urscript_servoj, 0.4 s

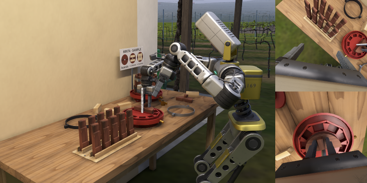R joints 100 3 -106 64 -75 81 -2, 510 17 97, 0 0 -100, -87 49 0, 30. L joints 81 75 -44 110 -94 104 -149, 428 379 285, 44 0 -90, 0 -100 0, 110. Torso joints 349. Base. Camera 349 1567 598, 13 -96 -26, -99 -14 -1
servoj([1.7372, 0.0494, -1.8433, 1.1172, -1.3003, 1.4073, -0.0402]) # right
rq_move(185) # right
servoj([1.4093, 1.3108, -0.7671, 1.9213, -1.6446, 1.8088, -2.5984]) # left
rq_move(0) # left
set_torso([0.349])
set_base([0.000, 0.000, 0.0000])

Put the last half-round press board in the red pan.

servoj([1.7748, 0.0553, -1.8217, 1.1186, -1.2785, 1.4463, -0.0264]) # right
